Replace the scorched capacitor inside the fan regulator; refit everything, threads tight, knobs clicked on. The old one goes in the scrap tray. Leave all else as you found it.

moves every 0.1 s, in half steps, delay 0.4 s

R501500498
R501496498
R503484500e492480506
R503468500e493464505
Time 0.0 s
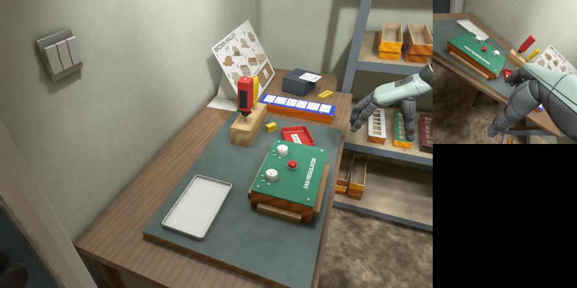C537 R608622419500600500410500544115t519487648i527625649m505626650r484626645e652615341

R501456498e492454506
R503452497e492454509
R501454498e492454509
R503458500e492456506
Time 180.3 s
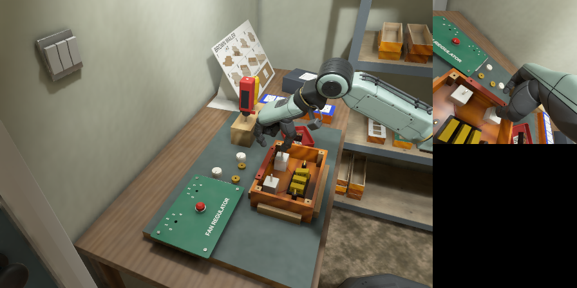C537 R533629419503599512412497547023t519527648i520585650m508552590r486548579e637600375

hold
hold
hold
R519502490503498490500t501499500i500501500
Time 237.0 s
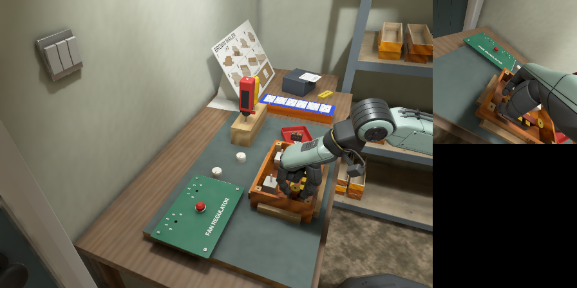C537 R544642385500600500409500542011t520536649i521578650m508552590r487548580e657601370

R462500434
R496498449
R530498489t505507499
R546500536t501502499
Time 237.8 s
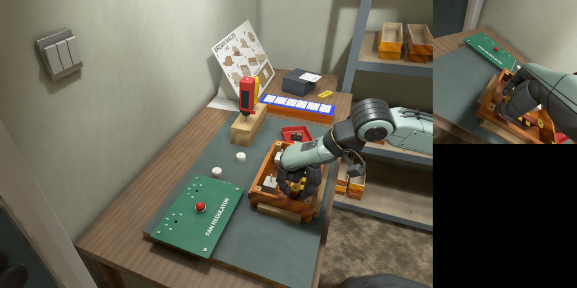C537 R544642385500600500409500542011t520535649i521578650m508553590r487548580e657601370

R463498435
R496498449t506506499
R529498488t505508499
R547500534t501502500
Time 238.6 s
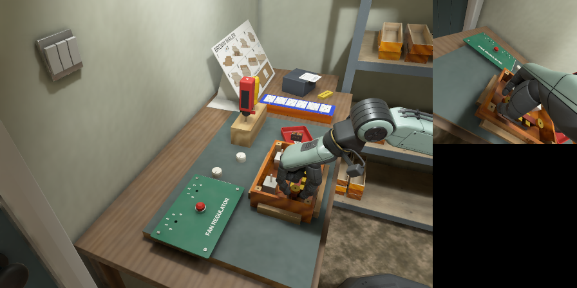C537 R544642385500600500409500542011t520536648i521578650m508553590r487548580e657601370

hold
R479498500
R457500495
R453502463
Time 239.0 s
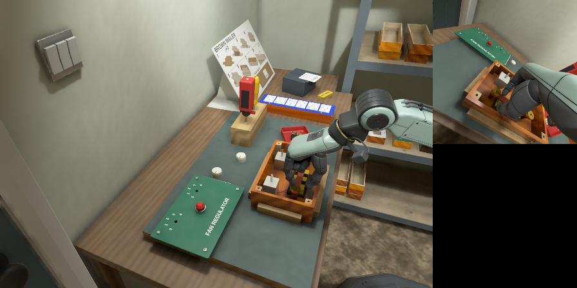C537 R549642393500600500409500542011t520535649i520577650m508553590r487548580e661600368

R463500435
R496498449
R530498489t504508499
R546500536t501502500
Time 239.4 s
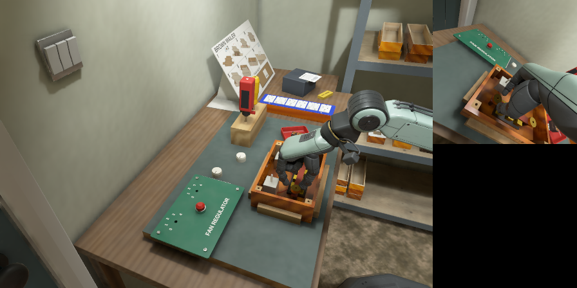C537 R543642392500600500409500542014t517532649i520577650m508553590r487548580e657601369

R538500566
R504502551t499499500
R468502510
R453500463
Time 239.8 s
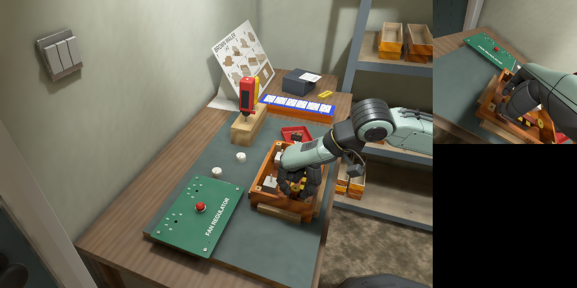C537 R544642385500600500409500542011t520536649i520578650m508553590r487548580e657601370

R462498434
R496496449t507506500
R530498489t506508499
R546502536t501502500
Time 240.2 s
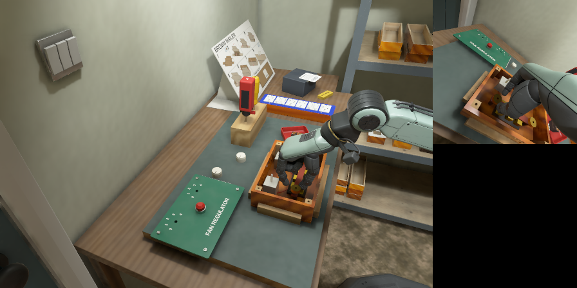C537 R544642393500600500409500542011t519535649i521578650m508553590r487548580e657601369

R538500564
R504500548t499499500
R468502510i500497499
R453502466
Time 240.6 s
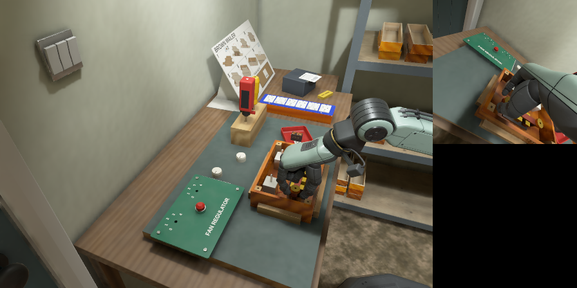C537 R544642385500600500409500542011t521535649i521578651m508553590r487548580e657601370

R462500436i500500499
R496496449t506506499i500501500
R530498486t505508499
R547500534t501502500
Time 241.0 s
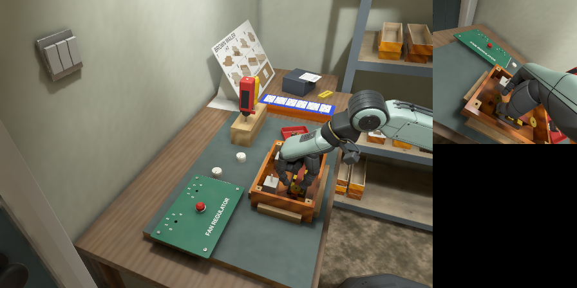C537 R543642392500600500409500542013t517532649i521577650m508553590r487548580e657601369

R538500566
R503500549t499499500
R467500511i500497500
R452500464i500499500
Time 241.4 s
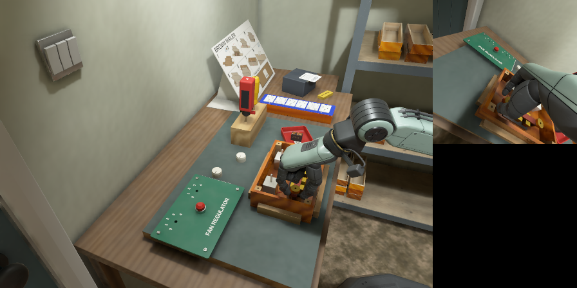C537 R544642385500600500409500542011t520535648i521578650m508553590r487548580e657601370

R462500434
R496498449t506506500
R532498487t504508499
R547500534t501502500
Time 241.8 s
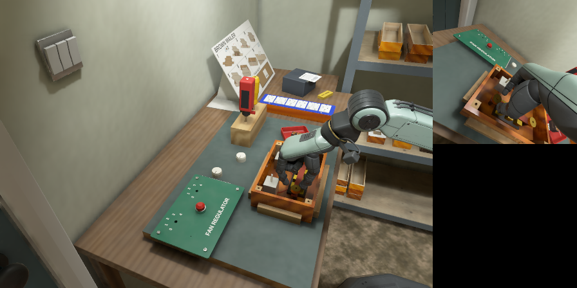C537 R543642392500600500409500542014t517532649i521578650m508553590r487548580e657601369

R537500565
R503502549
R467502511i500497499
R454500464
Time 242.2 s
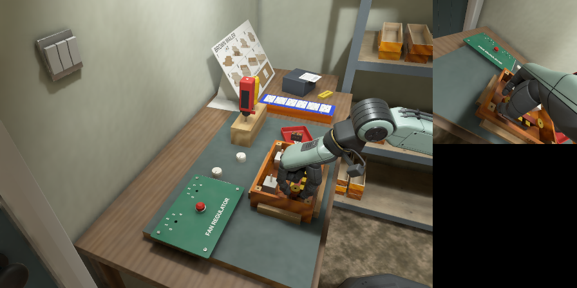C537 R544642385500600500409500542011t520535649i521578650m508553590r487548580e657601370

R462500434
R494498448
R530498489t504507499
R546500536t501502499
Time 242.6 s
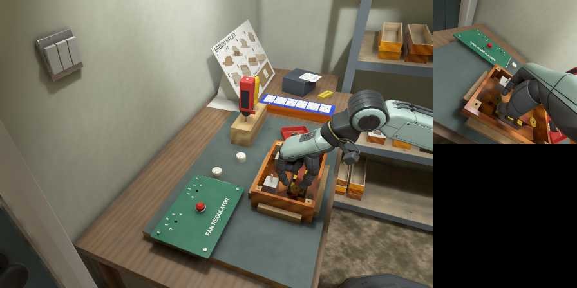C537 R543642392500600500409500542013t517533649i521577650m508553590r487548580e657601369

R537500565
R503500549t499499500
R468500510
R454500464
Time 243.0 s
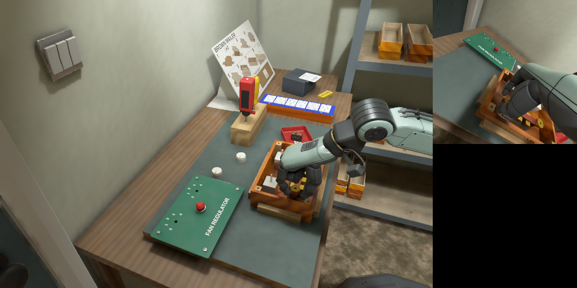C537 R544642385500600500409500542011t520535649i521578650m508553590r487548580e657601370

R463500435
R496498449t507506500
R529498488t505507499
R546500536t501502500
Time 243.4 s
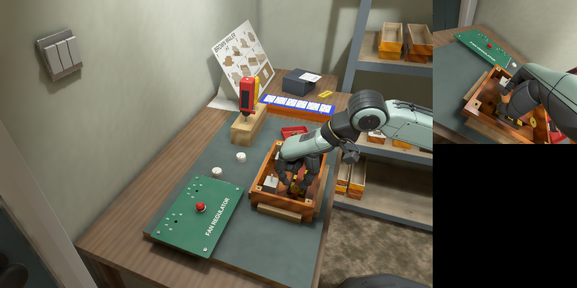C537 R543642392500600500409500542014t517532649i521578650m508553590r487548580e657601369

R542500565
R527502549
Ri500497500
R499500502
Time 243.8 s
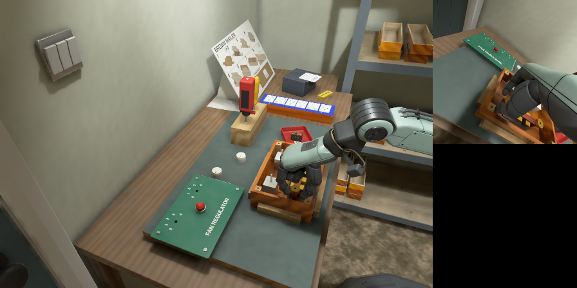C537 R544642385500600500409500542011t521535649i521578650m508553590r487548580e657601370

hold
hold
hold
R477498499
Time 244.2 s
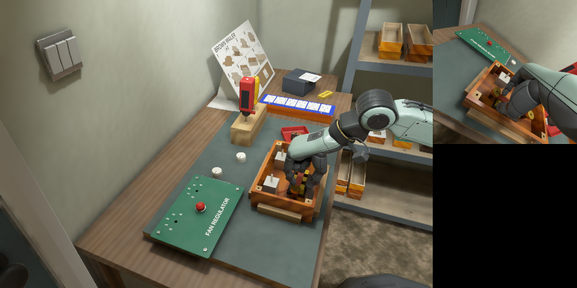C537 R549642393500600500409500542011t520535649i521578650m508553590r487548580e661600368

R455498494
R451500461
R463502435
R496498449t506506499
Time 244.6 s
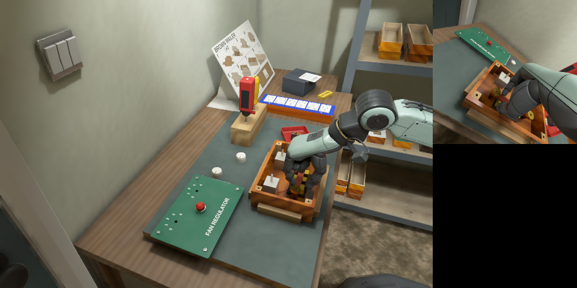C537 R548642393500600500409500542011t520535649i521577650m508553590r487548580e661600368

R532498487t504508499
R548500536t501502500
R538500566
R503502549t500499500
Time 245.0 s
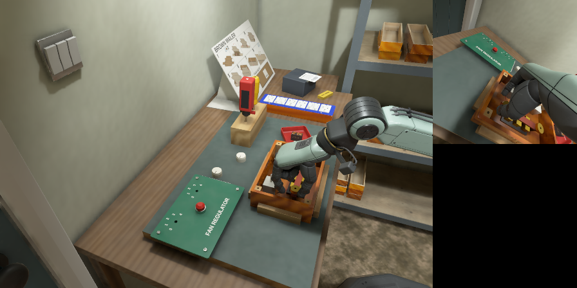C537 R540642384500600500409500542014t518532649i521577650m508553590r487548580e653601370

R467502511t499499500i500497499
R454500464
R463500435
R496498449t507506499
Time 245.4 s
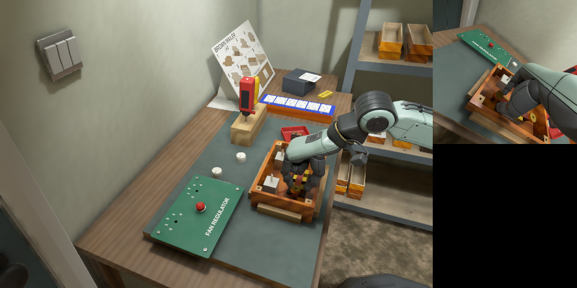C537 R547642392500600500409500542011t520536649i521579651m508553590r487548580e660600369

R530498489t505508498
R546500536t501502499
R538500564
R504502548t499499501
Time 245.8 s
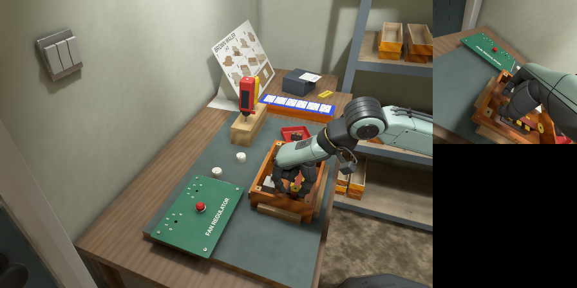C537 R540642385500600500409500542014t518532649i521577650m508553590r487548580e654601370

R467502511
R452500464
R462500434
R496498449t507506499
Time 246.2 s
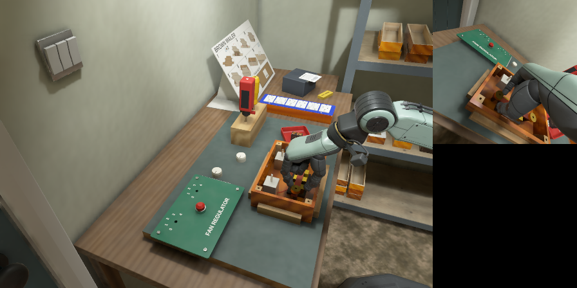C537 R548642392500600500409500542011t520536648i520578650m508553590r487548580e660600369

R530498489t505508498
R547500534t501502499
R539498565t500499500
R503500549t499499501
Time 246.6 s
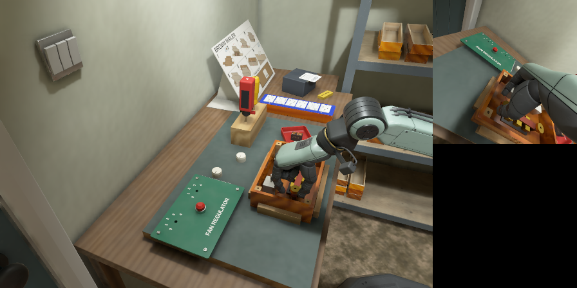C537 R540642384500600500409500542014t518532649i521577650m508553590r487548580e654601370

R467502511
R453502463
R462500434
R496496449t506506499
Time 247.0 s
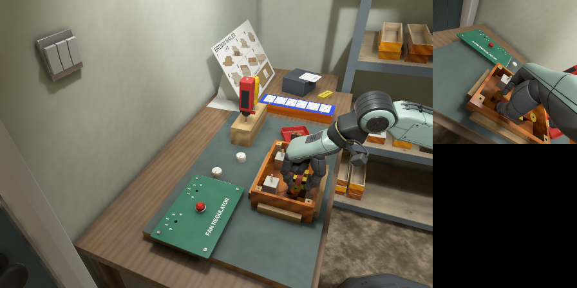C537 R548642392500600500409500542011t520535648i520578650m508553590r487548580e660600369

R530498489t504507498
R546500536t501501499
R537500565
R503502549
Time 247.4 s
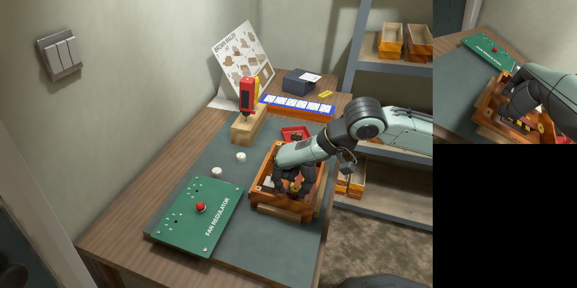C537 R540642384500600500409500542014t518532649i521577650m508553590r487548580e654601370

R468502510
R454500464t500500501
R463498435
R496498449t506506500
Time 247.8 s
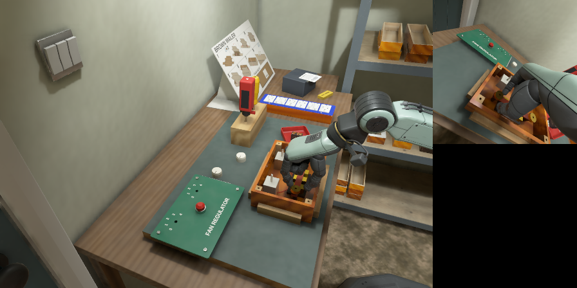C537 R547642392500600500409500542011t520535648i520578650m508553590r487548580e660600369

R529498488t504507499
R546500536t501502499
R538500566
R504502548t499499500
